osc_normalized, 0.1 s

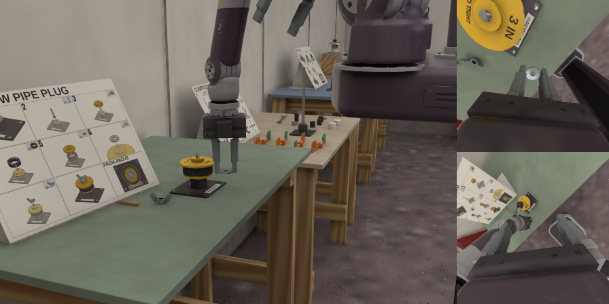R 333 -169 397, 43 3 -90, -57 -76 -30, 94. L 409 -35 78, -2 1 -100, -92 -38 2, 29. Base. Camera -20 970 395, 37 -89 -25, -92 -38 -1

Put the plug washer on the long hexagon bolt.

[0.000, 0.000, 0.000, 0.000, 0.000, 0.000, -1.00, 0.082, -0.039, 0.102, -0.002, -0.002, -0.020, 1.00, 0.000, 0.000, 0.000]
